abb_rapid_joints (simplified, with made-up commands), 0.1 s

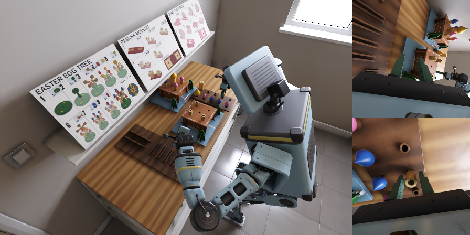R joints 131 72 -106 111 -88 84 -143, 455 -392 888, 0 1 -100, 1 -100 -1, 36. L joints 116 72 -77 125 91 -50 66, 510 219 1023, 50 -56 -66, 1 -75 66, 33. Torso joints 378. Base. Camera 180 771 1858, 36 -57 -74, -86 -51 -1
T_ROB_R: MoveAbsJ [130.6,72.3,-105.8,111.0,-87.7,83.9,-142.6], v10, fine, tool0;
T_ROB_R: g_MoveTo 36.5;
T_ROB_L: MoveAbsJ [115.8,72.1,-76.6,124.7,90.8,-50.2,66.4], v10, fine, tool0;
T_ROB_L: g_MoveTo 32.6;
Set_torso [378.3];
Set_base [0.0,0.0,0.0];

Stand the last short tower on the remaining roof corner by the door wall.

T_ROB_R: MoveAbsJ [130.5,72.2,-105.8,110.8,-87.6,83.9,-142.7], v10, fine, tool0;
T_ROB_R: g_MoveTo 23.5;
